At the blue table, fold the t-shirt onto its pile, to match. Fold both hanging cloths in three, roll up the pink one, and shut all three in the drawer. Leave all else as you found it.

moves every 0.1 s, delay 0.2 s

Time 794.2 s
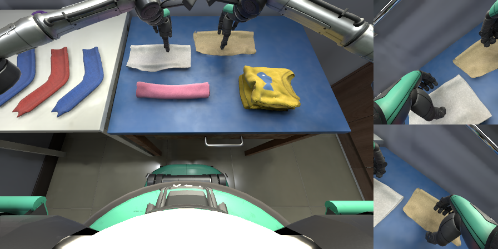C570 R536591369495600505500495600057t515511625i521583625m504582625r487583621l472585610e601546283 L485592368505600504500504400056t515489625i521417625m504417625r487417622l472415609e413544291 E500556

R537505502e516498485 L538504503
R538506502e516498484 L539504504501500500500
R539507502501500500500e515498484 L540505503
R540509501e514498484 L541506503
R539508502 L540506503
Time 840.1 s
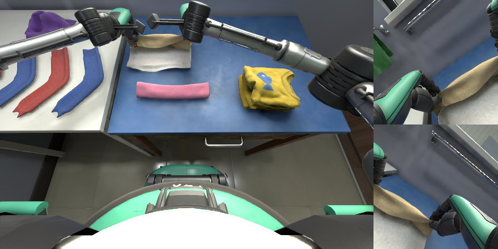C569 R500589372495593537500463593000t516536625i521550626m507548626r487547621l472549609e580555292 L451594375505593538500538407000t516462624i522448626m504447626r488452622l472451609e391544273 E500556

L500500500
hold
hold
hold
hold
hold
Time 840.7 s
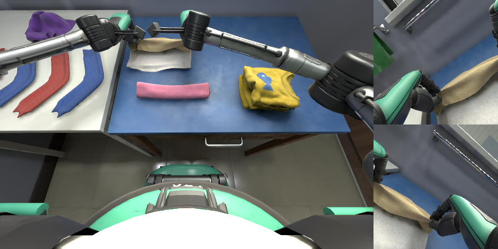C569 R501591369495593537500463593000t516536625i521550626m507548626r487547621l472549609e581556291 L451595373505593537500537407000t516462624i522448626m504447626r488452622l472451609e390545271 E500556

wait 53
R500504493501500500500 L500503494
R500509487 L500506489
R501512484502500500500 L500508486
R501511485 L500507487
R501511486502500500500 L500507488
R500510486 L500506489
R500509486502500500500e504504497 L500506489
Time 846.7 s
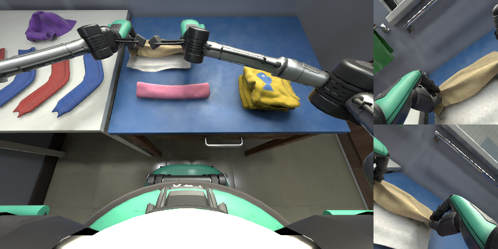C569 R501595364495592539500461592000t516536625i521550626m507548626r487547621l472549609e583559289 L451597369505593537500537407000t516462624i522448626m504447626r488452622l472451609e388546269 E500556

R501508487 L500506489499500500500
R501507488501500500500 L500505490
R501507488501500500500 L500504491498500500500
R500506488502500500500 L499504491498500500500
R500505490 L500503491498500500500
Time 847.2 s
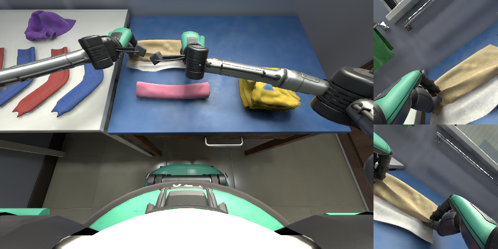C570 R501600357494591542500458591000t516536625i521550626m507548626r487547621l472549609e585562286 L451601363505593537500537407000t516462624i522448626m504447626r488452622l472451609e386547266 E500556

R500503494
L500500498499500500500
R501500499
hold
L500500500
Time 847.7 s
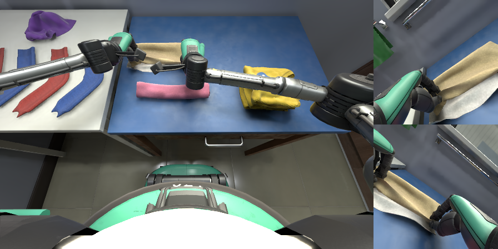C570 R501602353494590543500457590000t516536625i521550626m507548626r487547621l472549609e586564285 L451602359505594534500534406000t516462624i522448626m504447626r488452622l472451609e386546265 E500556

hold
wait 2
R500494502494501500500 L499494501495500500500
R501489503488500500500 L499489502490500500500
R501486503485500500500 L500486502488500501500e503485510
R501488502486500500500 L500489501488500501500
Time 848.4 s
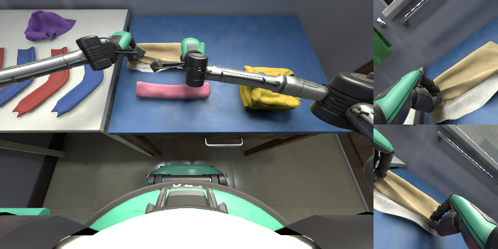C570 R501601353495592539500461592000t516536625i521550626m507548626r487547621l472549609e586563285 L451601360505595530500530405000t516462624i522448626m504447626r488452622l472451609e386546265 E500556

R500489501487500500500 L499490501488500500500
R500492500488500500500e496489507 L499492501488500500500
R500493500489500500500 L500493500489500500500
R500494499490500500500 L500494498490500500500
R501496498490500500500 L500495497491500500500
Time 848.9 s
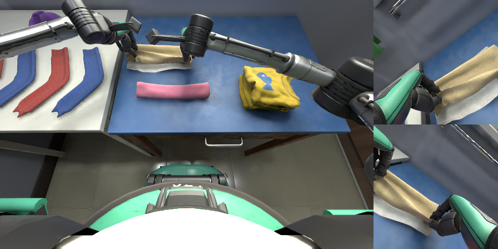C569 R501596353494598516500484599000t516536625i521550626m507548626r487547621l472549609e584558289 L451596360505599510500510400000t516462624i522448626m504447626r488452622l472451609e388541270 E500556

R501497497492500499500 L500496498492500500500
R501498498495499499500 L500498499494500500500
R500498499
R500499500500500500500
hold
